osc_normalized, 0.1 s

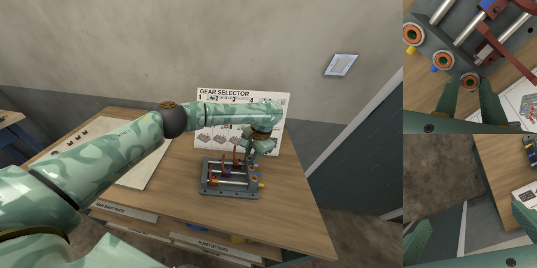R 516 -369 481, 0 0 -100, 0 100 0, 110. L 534 -30 93, 1 0 -100, 69 72 1, 27. Base. Camera 137 30 525, 70 27 -66, 36 -93 0

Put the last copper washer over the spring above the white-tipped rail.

[0.000, 0.000, 0.000, 0.000, 0.000, 0.000, -1.00, 0.001, 0.004, 0.084, 0.000, 0.000, 0.000, 0.52, 0.000, 0.000, 0.000]
